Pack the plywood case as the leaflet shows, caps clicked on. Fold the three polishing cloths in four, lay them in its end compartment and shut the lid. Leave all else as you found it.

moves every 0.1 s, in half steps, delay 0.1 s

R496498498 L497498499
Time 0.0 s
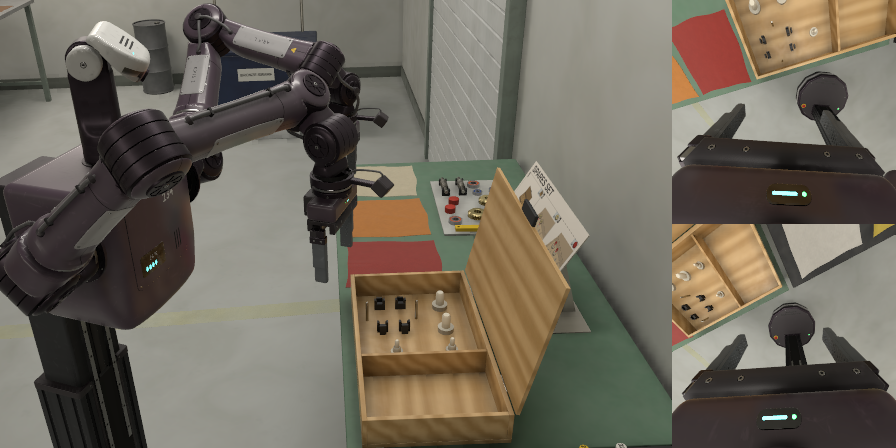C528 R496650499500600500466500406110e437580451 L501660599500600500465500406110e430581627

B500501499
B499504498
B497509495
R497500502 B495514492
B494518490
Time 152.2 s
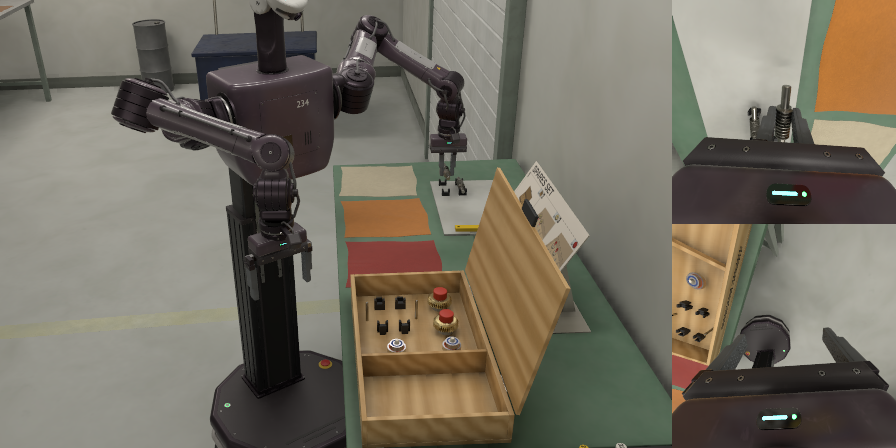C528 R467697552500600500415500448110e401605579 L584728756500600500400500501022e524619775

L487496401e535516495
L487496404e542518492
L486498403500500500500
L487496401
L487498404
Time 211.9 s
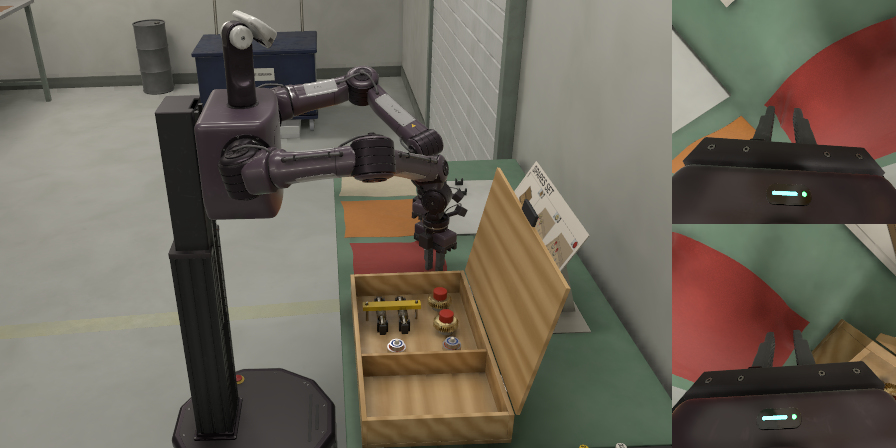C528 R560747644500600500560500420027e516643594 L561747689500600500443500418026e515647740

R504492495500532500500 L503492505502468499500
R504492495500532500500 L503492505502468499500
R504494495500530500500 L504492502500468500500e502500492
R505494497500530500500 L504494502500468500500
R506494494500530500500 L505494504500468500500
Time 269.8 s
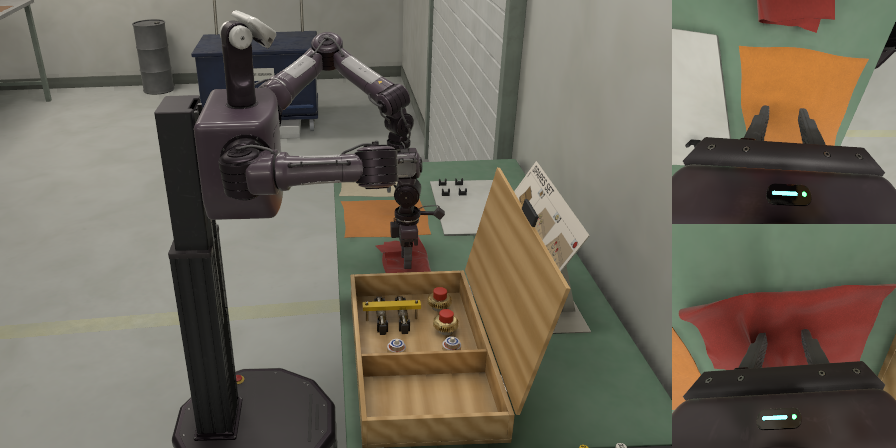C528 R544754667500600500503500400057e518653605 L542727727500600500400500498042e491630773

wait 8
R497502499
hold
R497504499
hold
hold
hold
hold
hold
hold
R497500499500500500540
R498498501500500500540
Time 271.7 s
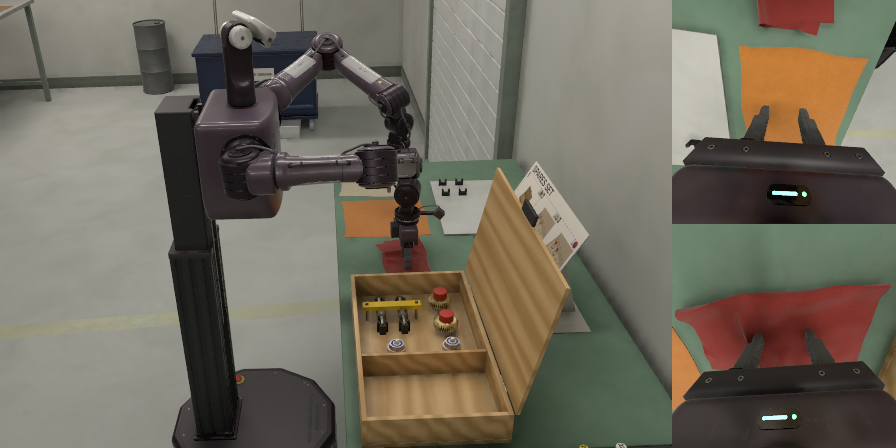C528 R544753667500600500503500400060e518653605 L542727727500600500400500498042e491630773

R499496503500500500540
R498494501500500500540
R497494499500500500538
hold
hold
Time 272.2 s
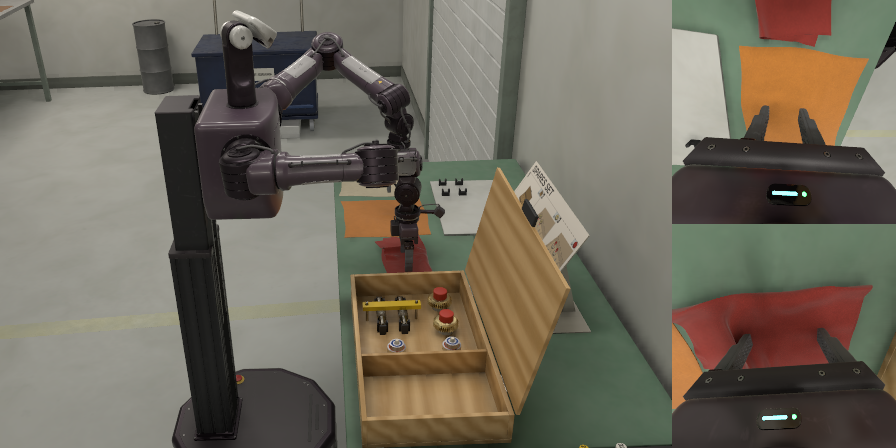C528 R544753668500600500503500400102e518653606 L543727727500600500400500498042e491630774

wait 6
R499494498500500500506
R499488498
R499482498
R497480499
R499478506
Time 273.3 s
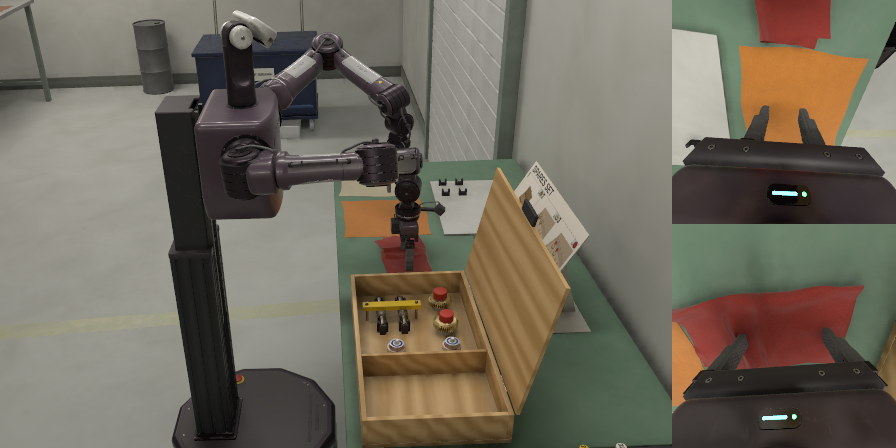C528 R544751668500600499503499400110e518651605 L543727727499600500400499498042e491630774

R499478513
R499486522502502499500
R498498527
R498510523500500500500
R497518514
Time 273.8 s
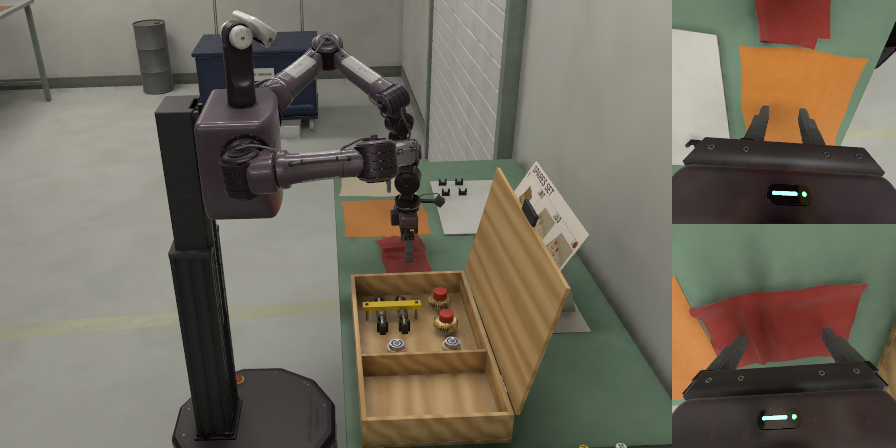C528 R544747673500600500502500400110e518650609 L543727727500600500400500498042e491630774

R498520504
R497518499
R499512498
R499508498
R498504497
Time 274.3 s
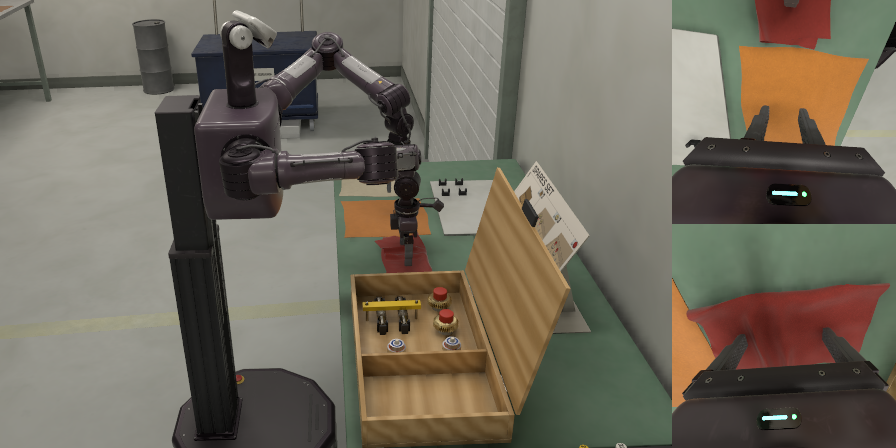C528 R544752675500600500502500400110e519654612 L543727727500600500400500498042e491630773

hold
hold
hold
R499500498
R499504498
R496506498
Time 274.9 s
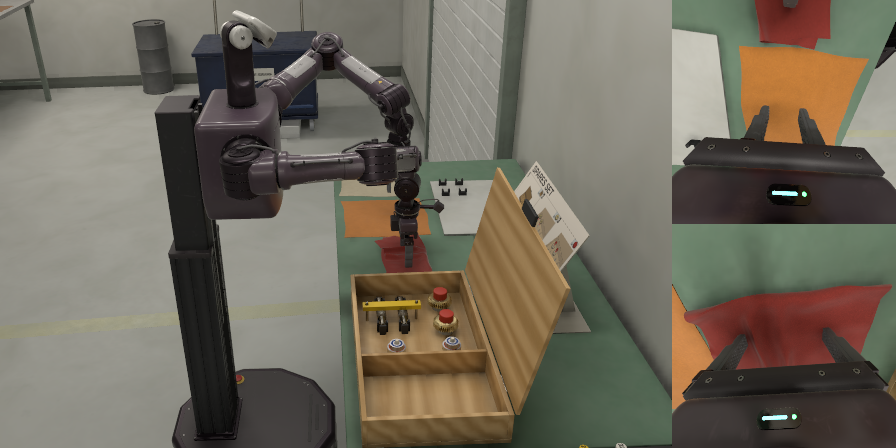C528 R544753675500600500502500400110e519654612 L543727727500600500400500498042e491630773

R496506498
R499508498
R497508499
hold
hold
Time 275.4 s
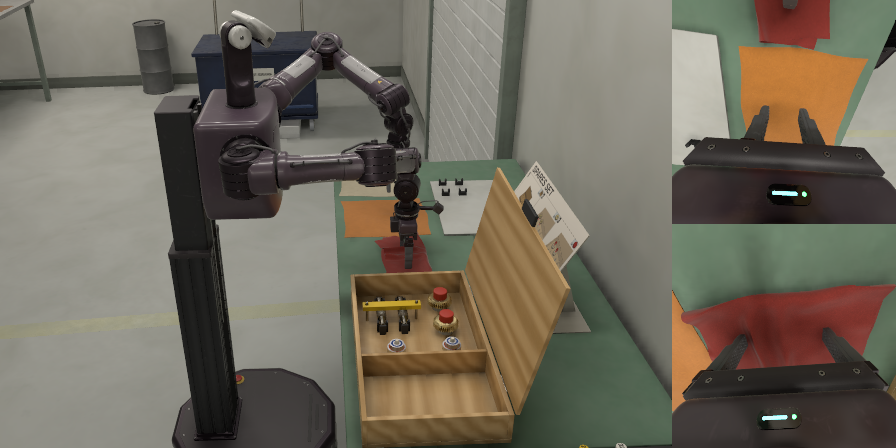C528 R544754675500600500502500400110e519655612 L542726727500600500400500498042e491630773

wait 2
R498508497500500500497
R498506497
hold
R497506499500500500508
R496504498500500500497
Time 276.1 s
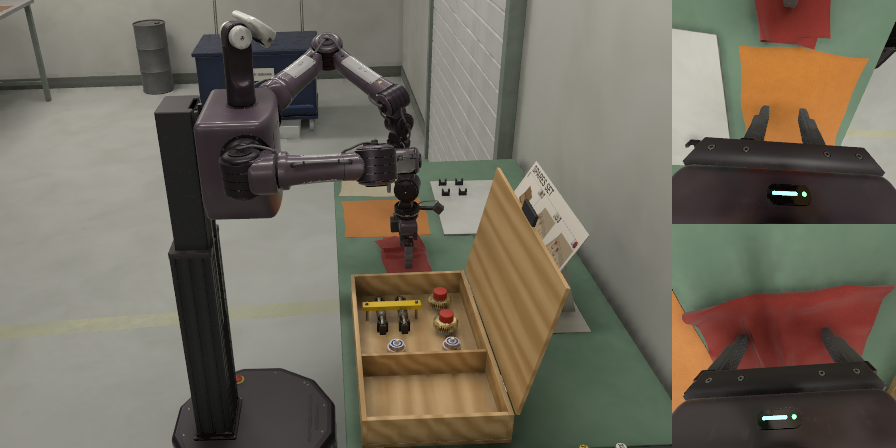C528 R544754675500600500502500400107e519655612 L542727727500600500400500497042e491630773

R498506497
hold
R498506497500500500508
R498504497
R498506497500500500497
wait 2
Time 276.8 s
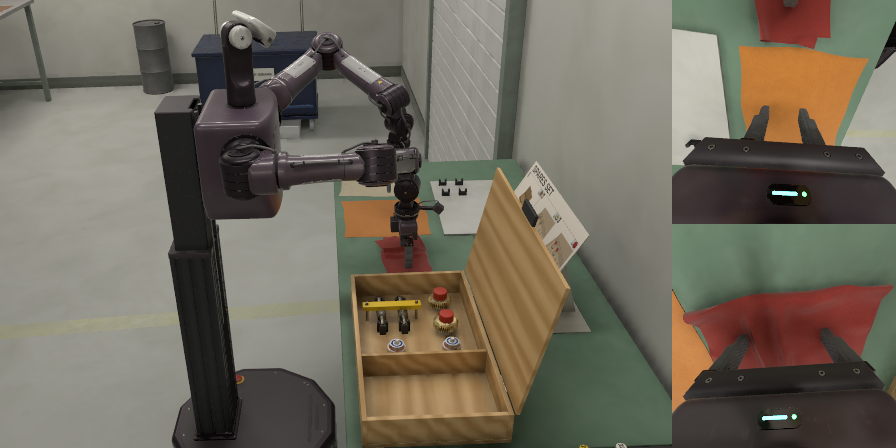C528 R544754675500600500502500400105e519655612 L542727727500600500400500498042e491630773

R496504498500500500508
R496504498501500502497
R498506497
R498506497500500500500
hold
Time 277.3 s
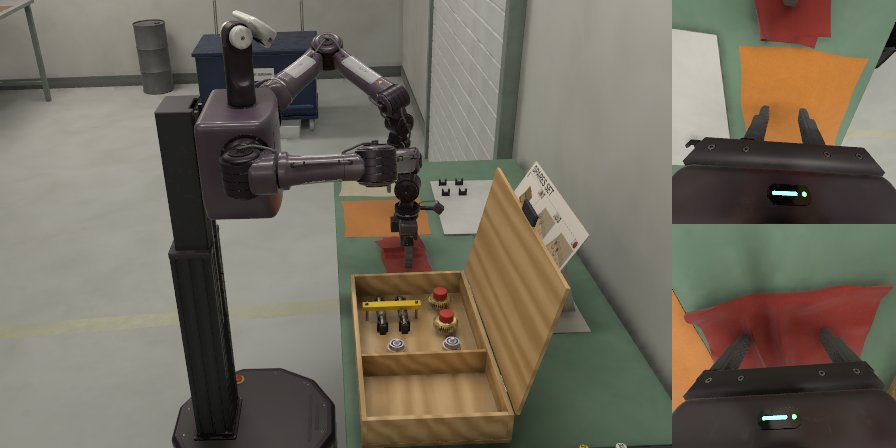C528 R544754675500600500502500400103e519655612 L543727727500600500400500498042e491630773

R498506497500500500497
hold
R496506498500500500497
hold
R498504497500500500497
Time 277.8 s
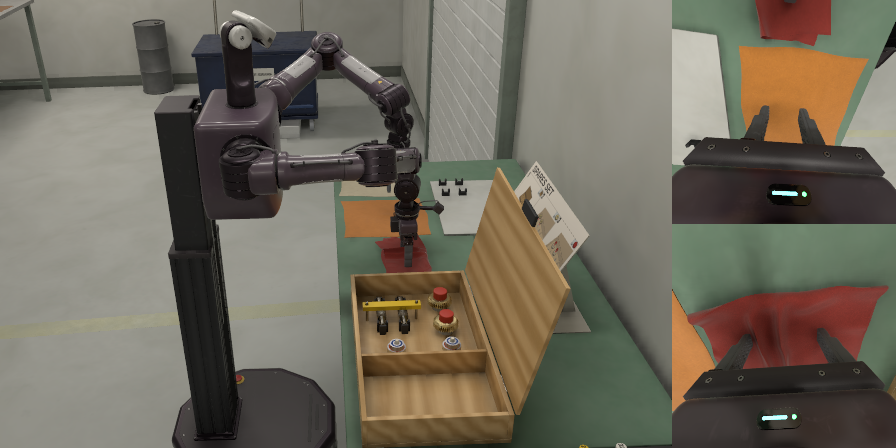C528 R544754675500600500502500400094e519655612 L542727727500600500400500498042e491630773

hold
R498506497500500500497
hold
R498506497500500500497
hold
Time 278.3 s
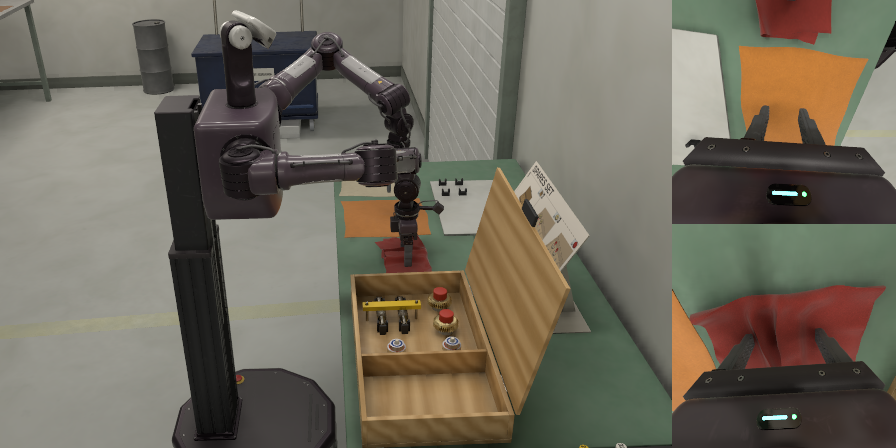C528 R544754675500600500502500400089e519655612 L542727727500600500400500498042e491630773

R496506498500500500497
hold
R498506497501500502497
hold
R498506497500500500497
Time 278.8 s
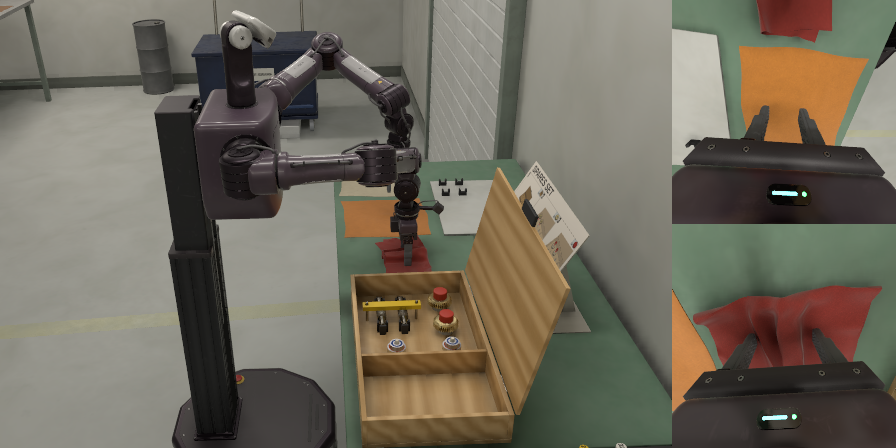C528 R544754675500600500502500400081e519655612 L542727727500600500400500498042e491630773

hold
R496506498500500500497
hold
R496506498500500500497
hold
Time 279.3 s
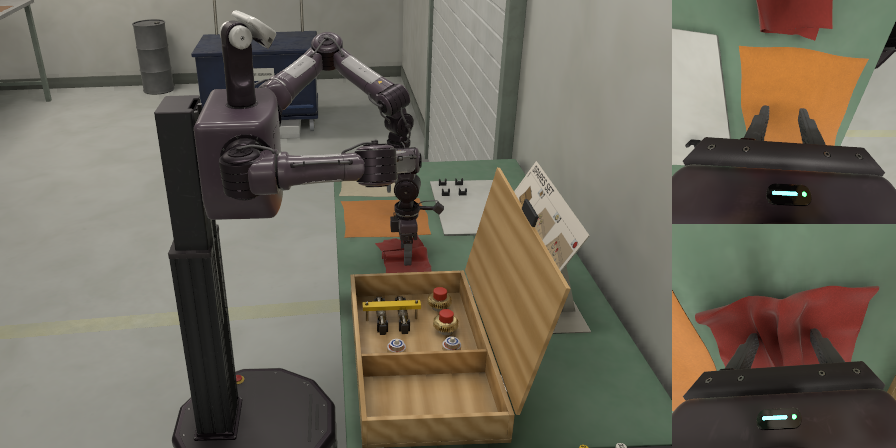C528 R544754675500600500502500400075e519655612 L542727727500600500400500498042e491630773

R498506497500500500497
hold
R498506497500500500497
R498508497
R498508497500500500497
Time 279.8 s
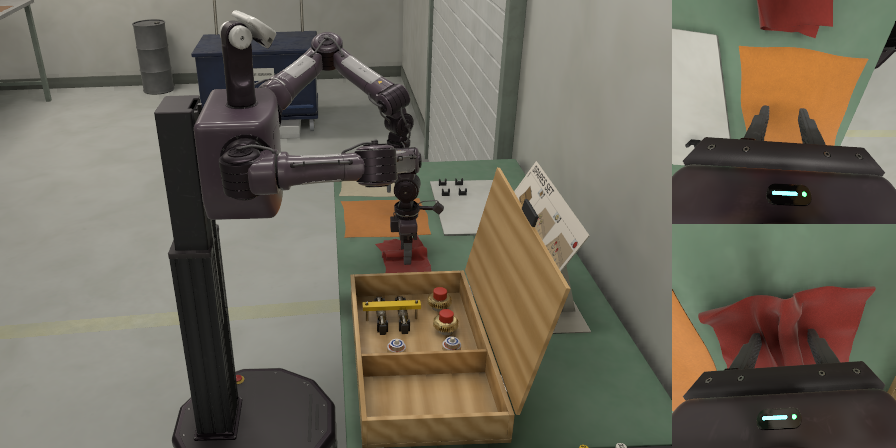C528 R544754675500600500502500400067e519655612 L542727727500600500400500498042e491630773

hold
R498506497501500502497
hold
R496508498500500500497
hold
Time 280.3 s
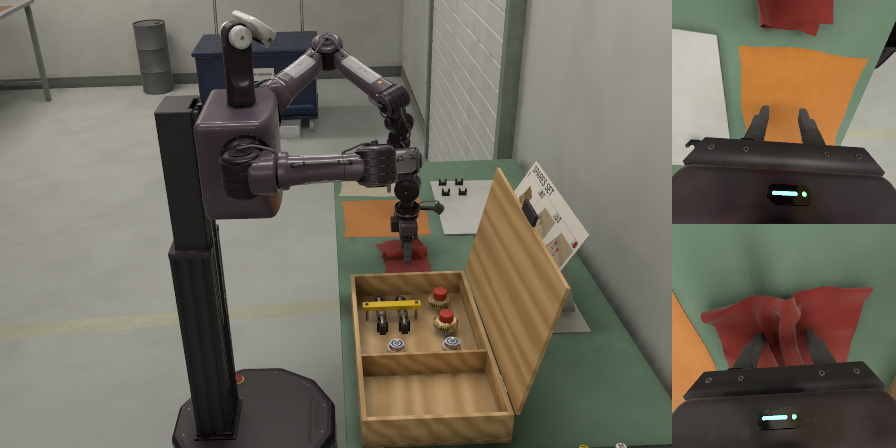C528 R544754675500600500502500400062e519655612 L542727727500600500400500497042e491630773

R496506498500498500497
hold
R498506497500500500497
R498508497
R498508497500500500497
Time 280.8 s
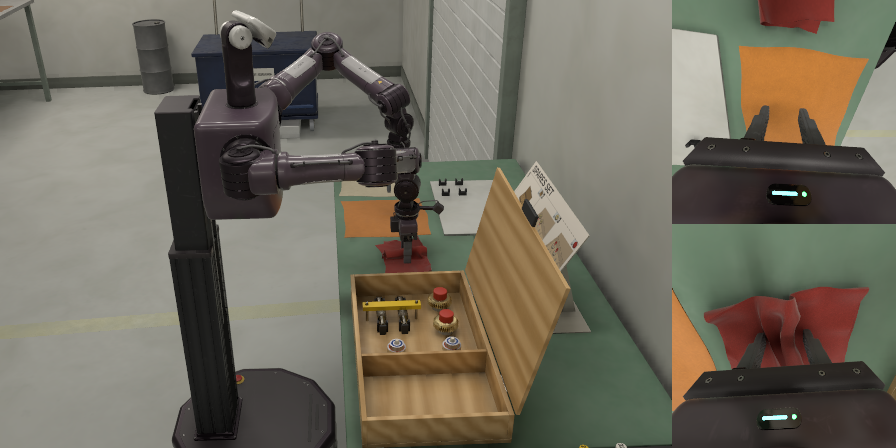C528 R544754675500600500502500400054e519655612 L542727727500600500400500498042e491630773

R498506497
R498506497500500500497
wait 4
R496508498
R496508498500500500503
hold
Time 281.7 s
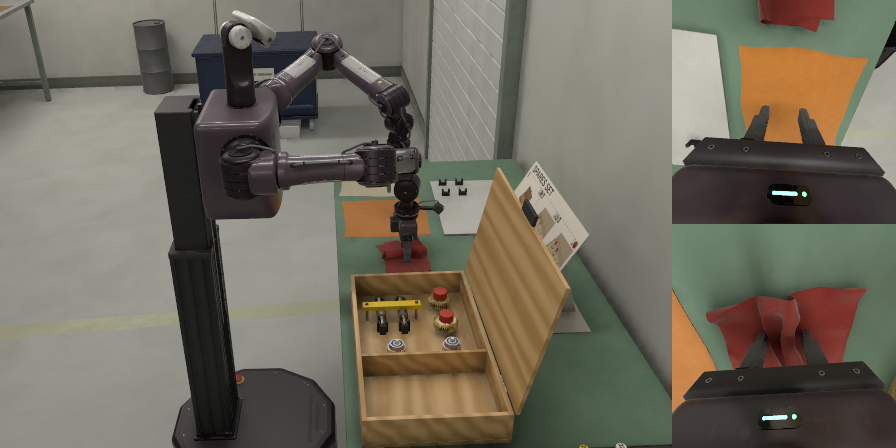C528 R544754675500600500502500400048e519655612 L542727727500600500400500498042e491630773

R498506497
hold
R498508497501500502497
hold
R498508497500500500500
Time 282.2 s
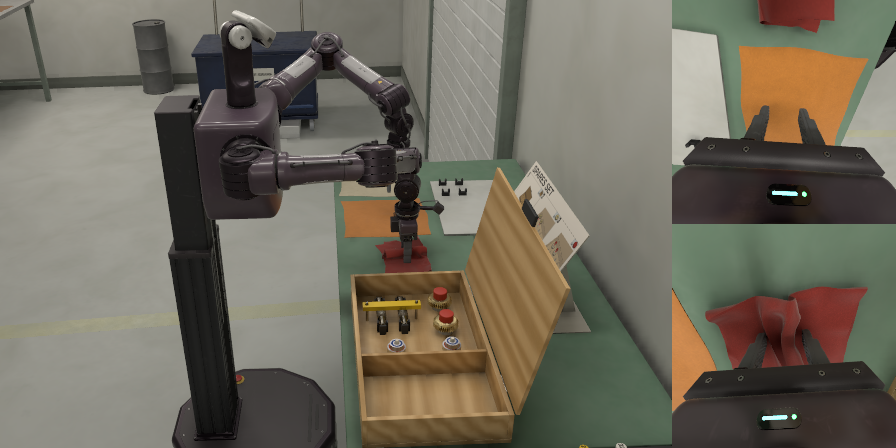C528 R544754675500600500502500400051e519655612 L542727727500600500400500498042e491630773

R498508497500500500509
hold
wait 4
R497508495500500500497
R497506495
hold
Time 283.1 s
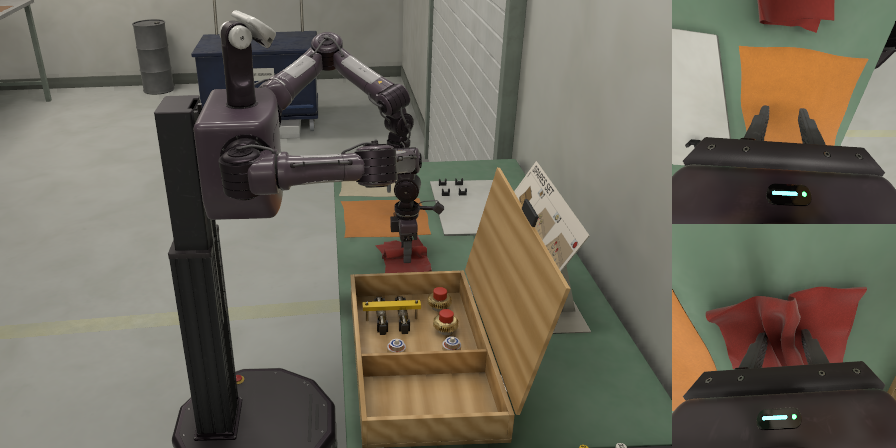C528 R544754675500600500502500400050e519655612 L542727727500600500400500498042e491630773

R498508497500500500508
hold
R496506498500500500497
hold
hold
R496506498500500500508
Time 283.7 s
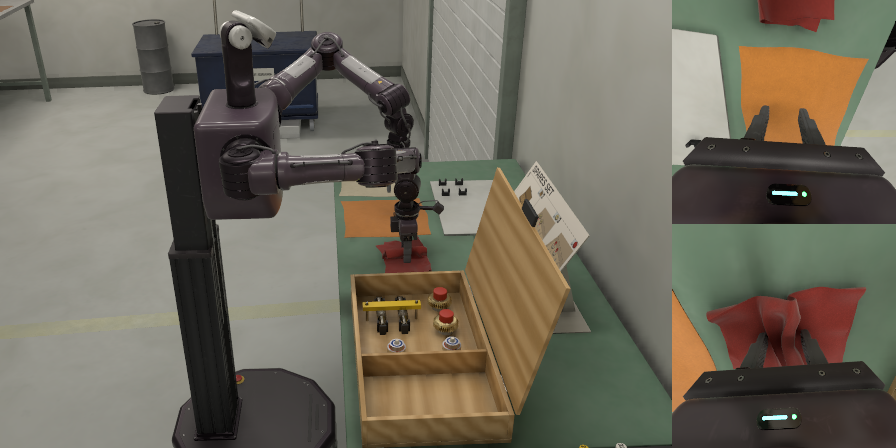C528 R544754675500600500502500400048e519655612 L543727727500600500400500498042e491630773

R498508497500500500497
hold
R497506495
R497506495501500502497
hold
